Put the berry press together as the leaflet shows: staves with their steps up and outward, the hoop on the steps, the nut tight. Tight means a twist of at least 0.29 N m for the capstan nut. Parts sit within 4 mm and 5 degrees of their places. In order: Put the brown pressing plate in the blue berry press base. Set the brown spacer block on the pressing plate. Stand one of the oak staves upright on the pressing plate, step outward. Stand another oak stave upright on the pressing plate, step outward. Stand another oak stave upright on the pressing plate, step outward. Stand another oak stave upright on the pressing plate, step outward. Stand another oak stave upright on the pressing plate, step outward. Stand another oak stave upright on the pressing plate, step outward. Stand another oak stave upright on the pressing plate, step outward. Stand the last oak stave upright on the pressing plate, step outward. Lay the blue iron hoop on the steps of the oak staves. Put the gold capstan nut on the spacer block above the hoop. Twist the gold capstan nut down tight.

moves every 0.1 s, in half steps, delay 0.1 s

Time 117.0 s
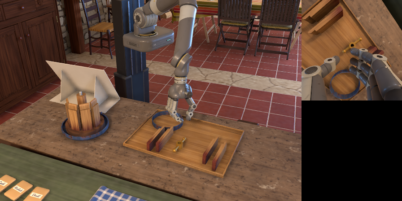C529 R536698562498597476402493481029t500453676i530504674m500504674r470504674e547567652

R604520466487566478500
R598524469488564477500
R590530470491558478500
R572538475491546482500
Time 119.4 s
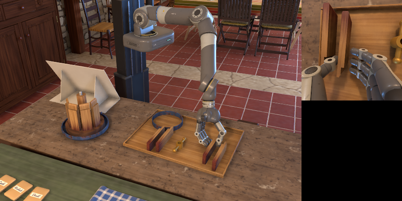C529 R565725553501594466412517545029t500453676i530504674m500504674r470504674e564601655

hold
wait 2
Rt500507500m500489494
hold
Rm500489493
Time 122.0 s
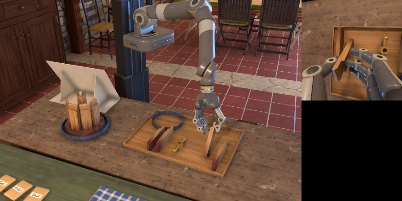C529 R561700546502594467412518545012t500457676i530504674m500492665r470504674e561588655

R487428479
R492436484502500499500
R495450489502500499500
R495472494
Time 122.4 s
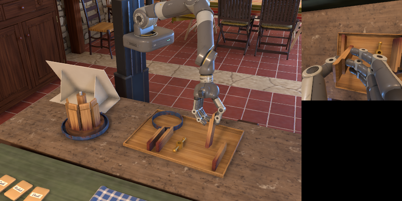C529 R559684542503595469412518545012t500457676i530504674m500492665r470504674e557580654

hold
hold
hold
R478500518500512496500t500504500
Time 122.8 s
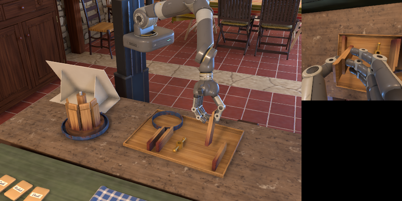C529 R559684542503595469412517545012t500457676i530504674m500492665r470504674e557580654

R451500536499524494500t500507500
R426500553498534492500t500509499
R414500565499542489500t500512498
R406500572498548487500t500514497e501456533
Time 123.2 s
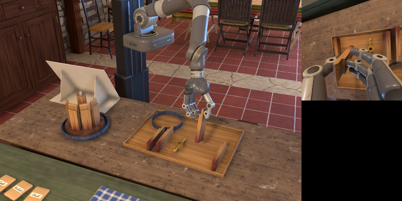C529 R544684552502594467427524565012t500458676i530504674m500493666r470504674e557571660

R401500574499550489500t500515496
R402502576501552488500
R401500574501552488500
R400500573502552490500
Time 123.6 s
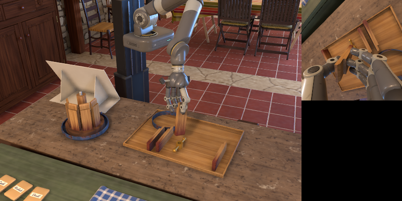C529 R522684568498594466460530587012t500460676i530504674m500495666r470504674e555562665

R403500573502552490500
R403500571502554490500
R405500570503552492500
R404500568503552492500
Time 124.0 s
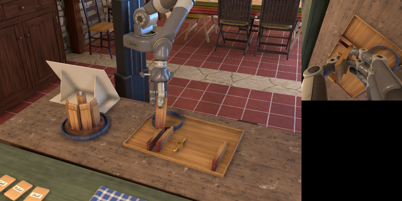C529 R503684582493595468496531595012t500460676i530504674m500495666r470504674e553558666

R406498567503552492500
R403498566505552493500
R403498564505554493500
R404498564504554494500
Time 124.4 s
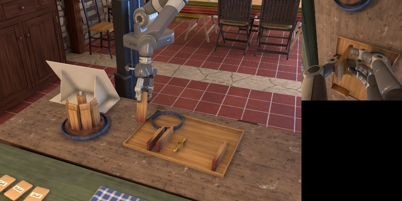C529 R478684599488596475540528587012t500460676i530504674m500495666r470504674e548556663

R404498564504552496500
R405498561504552496500
R404498559504554496500
R405498556504552496500
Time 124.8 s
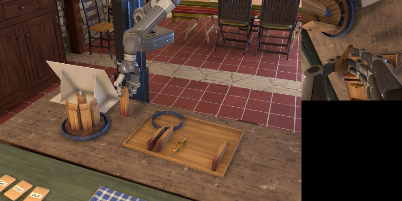C529 R457684612484597484573523565012t500460676i530504674m500495666r470504674e542558654

R407500551504548496500
R412506539505540497500
R419514525504530498500
R430520508502520499500
